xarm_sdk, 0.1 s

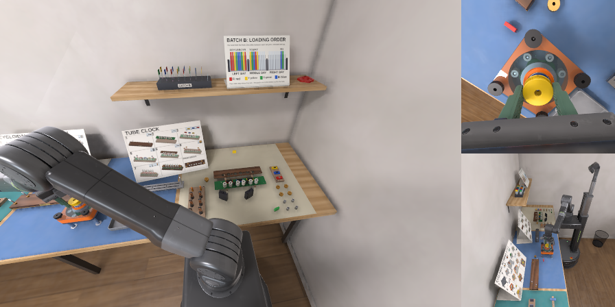R 376 603 127, 0 0 -100, 70 -72 0, 44. Base. Head -9 41. Camera -86 -9 723, 74 -11 -66, -15 -99 0
arm.set_servo_cartesian([376.0, 602.6, 126.9, -180.0, 0.2, 44.2])
arm.set_gripper_position(342)
base.move(0.0, 0.0, 0.0)
head.move(-8.5, 41.4)

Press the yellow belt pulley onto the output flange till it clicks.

arm.set_servo_cartesian([376.9, 601.8, 126.6, -180.0, 0.2, 44.2])
arm.set_gripper_position(266)
